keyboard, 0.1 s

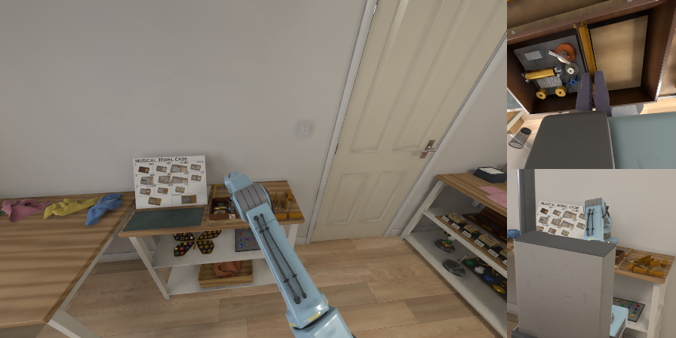R -98 662 725, -2 96 28, 99 -1 11, 5. Base. Camera 1536, 0 52 85, 100 0 0

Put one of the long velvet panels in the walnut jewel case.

> f1 x5
